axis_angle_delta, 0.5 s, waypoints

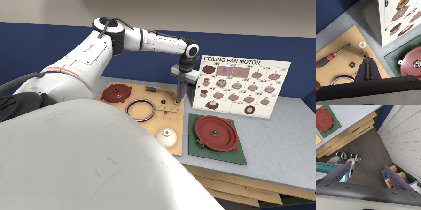R 272 -379 430, 0 0 -100, 0 -100 0, 128. L 542 354 87, 0 0 -100, 23 -97 0, 14. Base. Head 49 46. Camera 122 62 526, 45 53 -72, 76 -65 0

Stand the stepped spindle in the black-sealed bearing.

right position: 0.0 0.0 0.0
left position: -1.3 -19.4 1.7; rotation: 0.81 0.55 -0.18 0.1; gripper: 0.0
base: 0.0 0.0 0.0
head: -0.1 0.0
